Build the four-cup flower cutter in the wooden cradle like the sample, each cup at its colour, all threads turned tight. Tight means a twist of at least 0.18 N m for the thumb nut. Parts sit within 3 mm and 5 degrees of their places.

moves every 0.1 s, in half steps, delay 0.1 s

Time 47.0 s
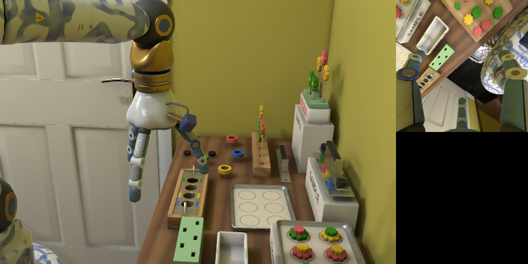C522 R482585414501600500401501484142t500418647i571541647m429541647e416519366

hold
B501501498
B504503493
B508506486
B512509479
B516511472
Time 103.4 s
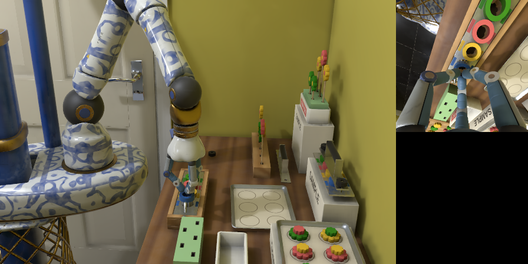C522 R492632482500600500599500484004t500488643i508504642m492505642e457518534

Rt500492504i509506506m491506506
Ri507505504
Rt500493503
hold
R500502500
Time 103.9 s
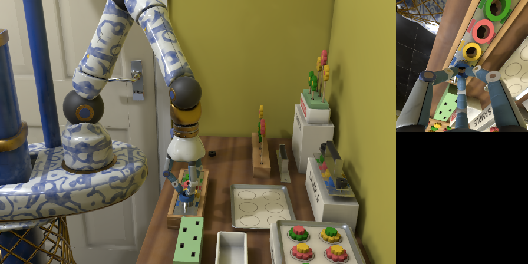C522 R492632482500600500599500484017t500483646i514508646m486508646e457518534

R500506500
R500510500
R500512500
R500516500
R500518500
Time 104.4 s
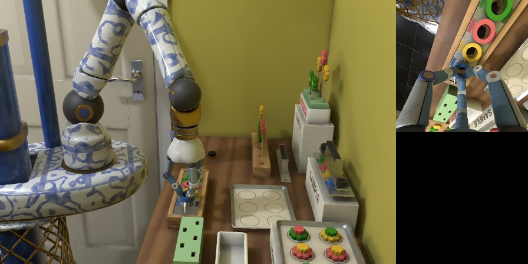C522 R493634482500600500599500484018t500482646i514508646m485508646e458519534

R500520502i501501501
R500522500t500500501i502501501m499501501
R500520500
R500520500i503501501
R500520502m498502502
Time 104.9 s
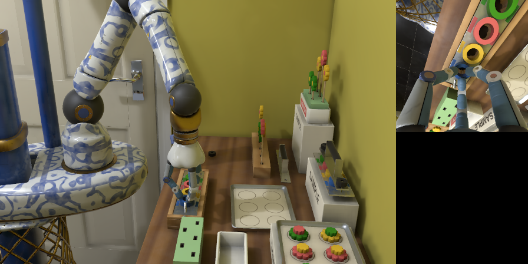C522 R492637482500600500599500484017t500483646i514508646m486508646e460520533

Ri503501502
hold
hold
R502518500t500498501i504501502m497501502
R502520500
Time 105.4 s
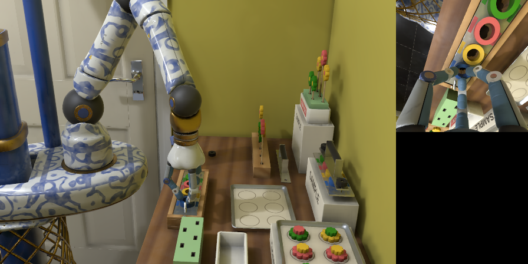C522 R492637482500600500599500484017t500484646i514509646m486509646e460520533

hold
R500520502
Rt500498502m496502503
Ri505501502
R500518502
R500500500i505501503m495502503
R500474502t500494502i508503503m492503503
R504436501502500498500t500488501i512506501m487507502
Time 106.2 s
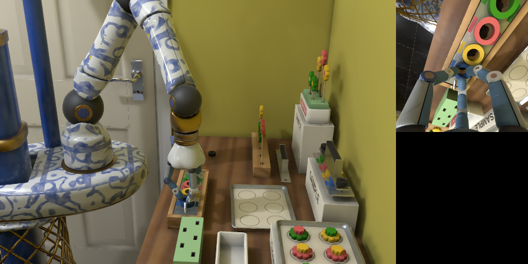C522 R493637482500600500599500484019t500483647i516509647m485509647e460520534

R511406506t500492499i506504499m493504499e437470510
R530398514502498498500t500496499i502502498m498502498e443476511
R555400527500498498500i498500499e459486511
R580420540499498496500i498500499e496500517
R601446547501498496500
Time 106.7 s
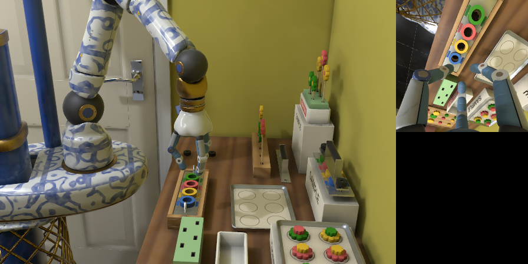C522 R499615485502600500599498485038t500473647i524513647m477513647e446514536

R614470553501498496500
R617488556501498496500
R617498558503498493500
R617500558502498491500
R616500561500498492500e565546527
